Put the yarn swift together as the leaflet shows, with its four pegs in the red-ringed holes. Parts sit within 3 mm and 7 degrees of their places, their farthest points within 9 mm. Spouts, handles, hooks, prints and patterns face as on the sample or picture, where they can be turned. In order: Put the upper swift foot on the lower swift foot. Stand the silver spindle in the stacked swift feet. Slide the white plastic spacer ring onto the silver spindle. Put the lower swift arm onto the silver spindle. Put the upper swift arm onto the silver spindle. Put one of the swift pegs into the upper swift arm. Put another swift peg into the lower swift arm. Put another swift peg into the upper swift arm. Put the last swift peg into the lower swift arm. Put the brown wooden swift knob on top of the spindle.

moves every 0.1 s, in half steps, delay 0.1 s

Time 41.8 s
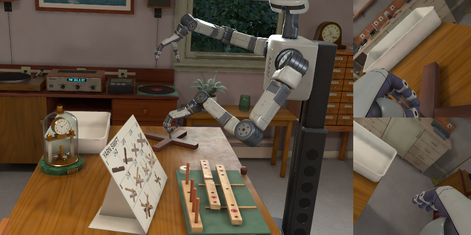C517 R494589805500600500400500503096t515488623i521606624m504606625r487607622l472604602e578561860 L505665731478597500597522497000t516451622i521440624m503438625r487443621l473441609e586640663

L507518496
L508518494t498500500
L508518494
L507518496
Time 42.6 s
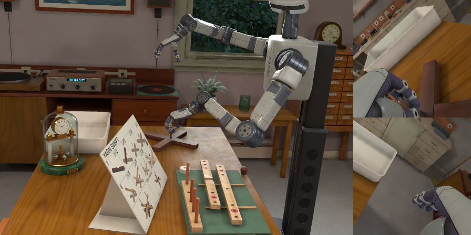C517 R494589805500600500400500503096t515488623i521606624m504606625r487607622l472604602e578561860 L507665730478597500597522498000t516452622i521441624m503438624r487443621l473441609e588640662

L500518500t499499500i500501500m501503499
Lt500499500i500499500m500501500
L499520501t500502500i500497500m500498500r500498500l500498500
Lt500504500i500495500m500496500r500495500l500495500
L499512501t499514500i500493500m500494500r500492500l500492500
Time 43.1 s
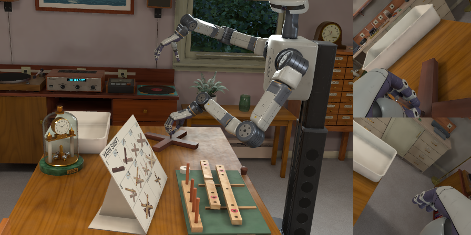C517 R494589805500600500400500503096t515488623i521606624m504606625r487607622l472604602e578561860 L507667730479598499598521498000t517453622i521439624m503437624r487442621l473440609e588641662

Lt499518501i500492501m501493501
Lt499514502i500496501m501497501r500496500
Li500502501m500502501
L500498500t500510501i500495500m500497500r500491500l500491500
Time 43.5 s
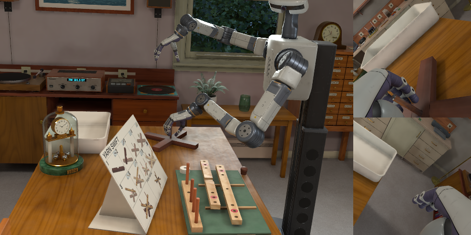C517 R494589805500600500400500503096t515488623i521606624m504606625r487607622l472604602e578561860 L507668731479598499598521498024t515471624i521432625m504431625r487435621l473433609e588641662

L499488501500500497500t500512500i500491500m500492500r500488500l500488500
L497474500499500496500m500492500e483490500
L497460500498500493500e476484502
L499454499498500490500t500502500e472484506
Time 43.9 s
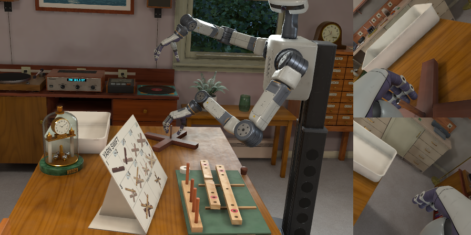C517 R494589805500600500400500503096t515488623i521606624m504606625r487607622l472604602e578561860 L507664731481598499598519497042t515481624i521424625m504424625r487424621l473422610e586640663

L499450501498500490500e470484510
L500452500498500490500
L508458494498500490500
L520468488498500490500
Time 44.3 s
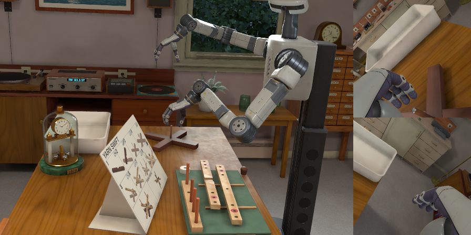C517 R494589805500600500400500503096t515488623i521606624m504606625r487607622l472604602e578561860 L507654730488599498599512497044t515483624i521424625m504424625r487423621l473421609e581637664

L525484486497498492500
L524494487498500493500
L514500491
hold
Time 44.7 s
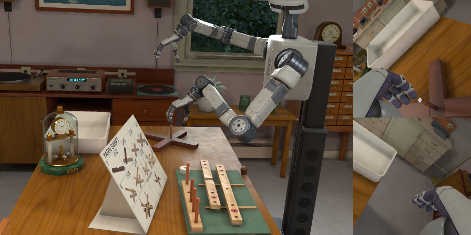C517 R494589805500600500400500503096t515488623i521606624m504606625r487607622l472604602e578561860 L512651728494600497600506497044t515483624i521424625m504424625r487423621l473421609e580636663

hold
hold
L499508501
L496516501
L497516500
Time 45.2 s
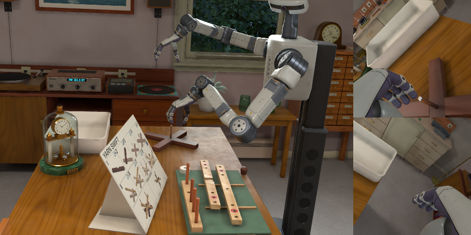C517 R494589805500600500400500503096t515488623i521606624m504606625r487607622l472604602e578561860 L512651728494600497600506497044t515483624i521424625m504424625r487423621l473421609e581636663

L497510500
L499510501
L500510500
L500508500
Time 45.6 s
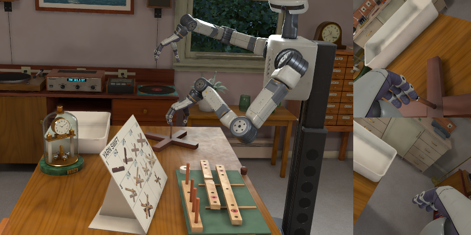C517 R494589805500600500400500503096t515488623i521606624m504606625r487607622l472604602e578561860 L511654728494600497600506497044t515483624i521424625m504424625r487423621l473421609e581637663

L501508499
Li499500500
hold
hold
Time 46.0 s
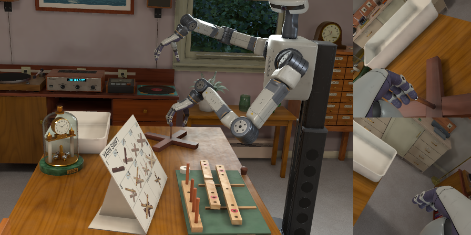C517 R494589805500600500400500503096t515488623i521606624m504606625r487607622l472604602e578561860 L512654728493600497600507497044t515483624i521423625m504424625r487423621l473421609e582637663

L501510499
L501514499
L501516499i500501501
L501516499
hold
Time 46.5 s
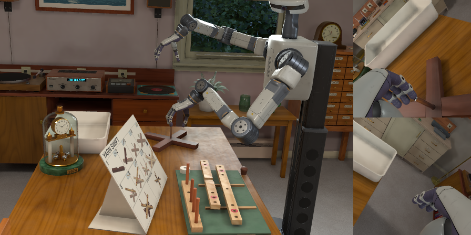C517 R494589805500600500400500503096t515488623i521606624m504606625r487607622l472604602e578561860 L512655728492600498600508497044t515483624i520423625m504424625r487423621l473421609e582637662

hold
L501520499i501501500
L501524499
L501526499
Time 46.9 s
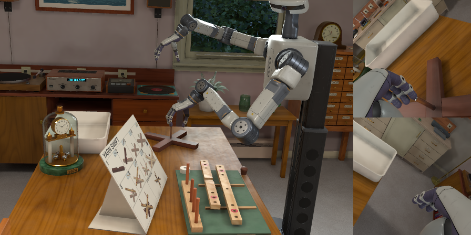C517 R494589805500600500400500503096t515488623i521606624m504606625r487607622l472604602e578561860 L511655728491600498600508497044t515483624i521423625m504424625r487423621l473421609e582637662

hold
Li501504500
L503524497
Li500506500
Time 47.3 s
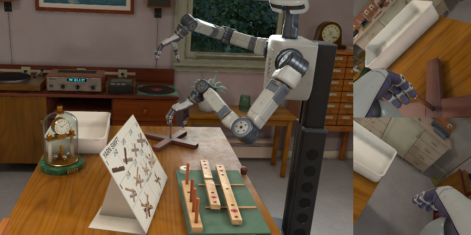C517 R494589805500600500400500503096t515488623i521606624m504606625r487607622l472604602e578561860 L511655728491600498600509497045t515483624i522420625m504424625r487423621l473421609e583637662

Li500507500
Li499508500
L507528496
L508530494i499509500
L508532494i500509500
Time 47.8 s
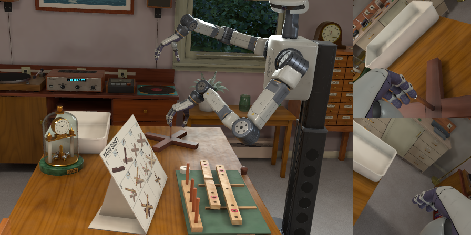C517 R494589805500600500400500503096t515488623i521606624m504606625r487607622l472604602e578561860 L512655728490600498599510497045t515483624i521421625m504424625r487423621l473421609e583638662

Li500510500
L503534497
hold
Li501497502
